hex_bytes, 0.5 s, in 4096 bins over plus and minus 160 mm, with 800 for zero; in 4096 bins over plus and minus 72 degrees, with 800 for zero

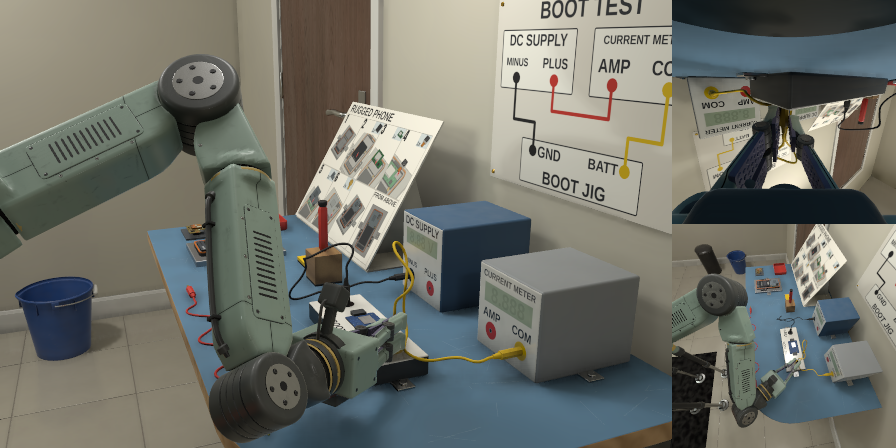R 60 349 735, 55 12 82, -83 1 56, 11. Base. Camera 408, 0 27 96, 100 1 0

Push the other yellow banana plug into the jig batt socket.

821808808800800800FFF800800800
